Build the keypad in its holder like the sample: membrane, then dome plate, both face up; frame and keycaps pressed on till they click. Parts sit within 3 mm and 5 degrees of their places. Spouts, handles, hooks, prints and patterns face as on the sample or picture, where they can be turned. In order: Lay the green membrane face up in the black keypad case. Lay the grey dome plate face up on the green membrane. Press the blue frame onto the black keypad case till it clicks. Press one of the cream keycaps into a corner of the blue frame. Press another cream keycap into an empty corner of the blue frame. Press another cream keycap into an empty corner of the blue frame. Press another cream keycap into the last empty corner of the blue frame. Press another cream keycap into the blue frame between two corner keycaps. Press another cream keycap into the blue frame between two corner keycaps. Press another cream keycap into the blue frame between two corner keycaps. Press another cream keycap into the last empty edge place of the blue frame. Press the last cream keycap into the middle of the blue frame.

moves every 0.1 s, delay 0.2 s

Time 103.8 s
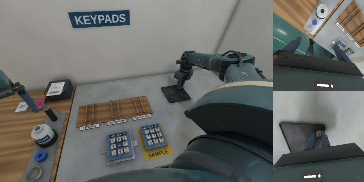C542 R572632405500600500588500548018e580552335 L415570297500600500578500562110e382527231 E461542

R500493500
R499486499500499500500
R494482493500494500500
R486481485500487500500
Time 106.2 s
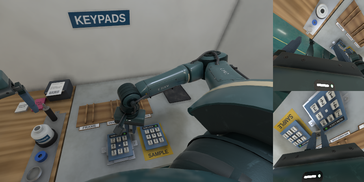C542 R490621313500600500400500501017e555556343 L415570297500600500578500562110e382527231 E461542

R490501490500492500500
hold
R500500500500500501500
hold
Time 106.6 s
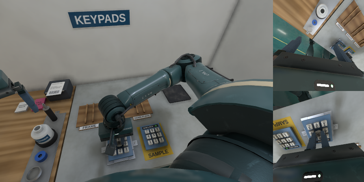C542 R482622305501600500402501478017e546557344 L415570297500600500578500562110e382527231 E461542

hold
R501504500
R501507500
R501507500
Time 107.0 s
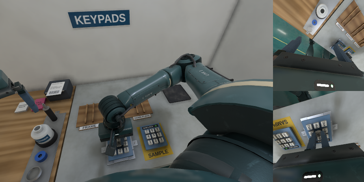C542 R482622305500600500402500478017e546558344 L415570297500600500578500562110e382527231 E461542

R500505500
R500504500
R500504500500499500510
R500503500500499499504
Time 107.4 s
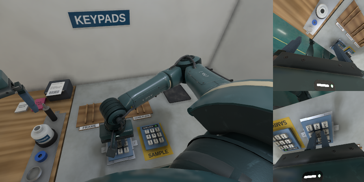C542 R482624305500600500402500478017e547559344 L415570297500600500578500562110e382527231 E461542

hold
hold
R502502501
R502499501
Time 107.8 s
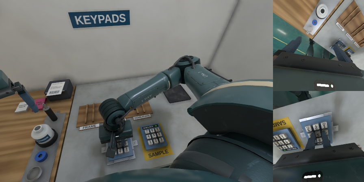C542 R482625305500600500403500477021e546559344 L415570297500600500578500562110e382527231 E461542

R502496501
hold
R500497500
hold
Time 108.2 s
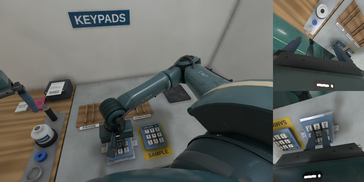C542 R483624305500600500403500477021e546558344 L415570297500600500578500562110e382527231 E461542

R499499500500500500488
hold
R500500500
hold
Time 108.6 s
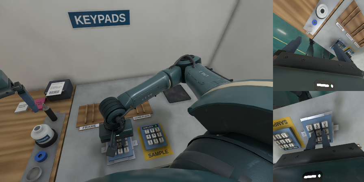C542 R482623305500600500403500477011e546558344 L415570297500600500578500562110e382527231 E461542

hold
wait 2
R500502500
R500504500
R500506500
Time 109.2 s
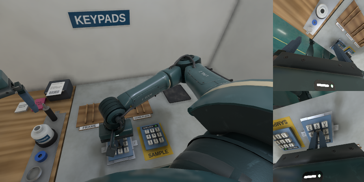C542 R482623305500600500403500477007e546558344 L415570297500600500578500562110e382527231 E461542

R500507500
R500510500
R500513500
R500513500
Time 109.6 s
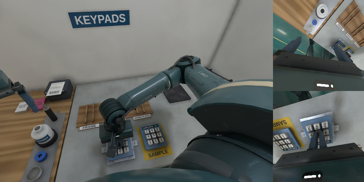C542 R482625305500600500403500477007e546559344 L415570297500600500578500562110e382527231 E461542

R500514500499501500500
hold
hold
R500507500
R500501500
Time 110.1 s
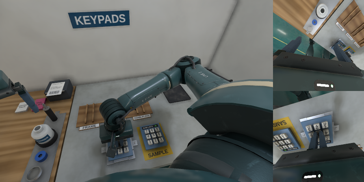C541 R482625306500600501403500477007e546559344 L415570297500600500578500562110e382527231 E461542

R500496500
R499491501500500501540
R499486504500500501540
R498483508500500500540
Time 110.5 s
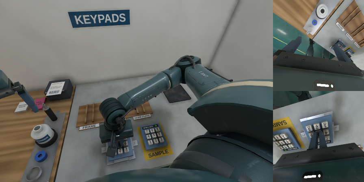C542 R483623305500600500403500478007e547558344 L415570297500600500578500562110e382527231 E461542

R496474514500500500540
R495465520500500500540
R495461522500500500540
R495461522500500500534
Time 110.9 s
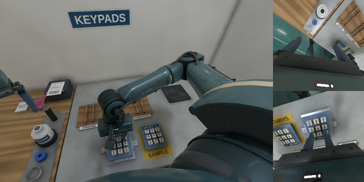C542 R481614310500600500403500478041e549552345 L415570297500600500578500562110e382527231 E461542

R496470517
R498481511
R499492505
R499497502
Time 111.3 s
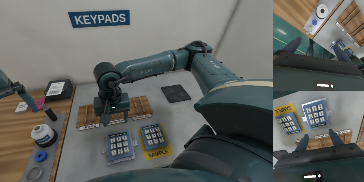C542 R480600318500600500403500477077e550546345 L415570297500600500578500562110e382527231 E461542

hold
hold
hold
hold
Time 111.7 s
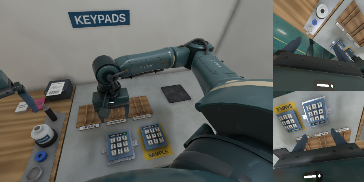C542 R479598319500600500403500478080e550546345 L415570297500600500578500562110e382527231 E461542

R500501499
hold
R501501500
hold
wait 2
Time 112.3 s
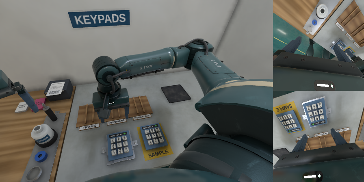C542 R479599319500600500403500477080e550546345 L415570297500600500578500562110e382527231 E461542

hold
hold
hold
hold
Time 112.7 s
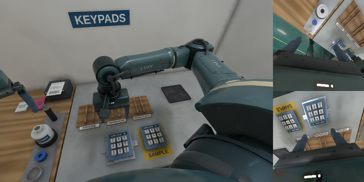C542 R479599319500600500403500477080e550546345 L415570297500600500578500562110e382527231 E461542

hold
hold
hold
hold
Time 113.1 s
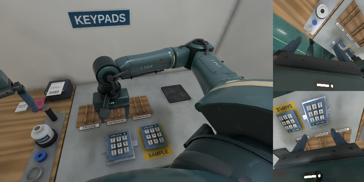C542 R479599319500600500403500477080e550546345 L415570297500600500578500562110e382527231 E461542

done
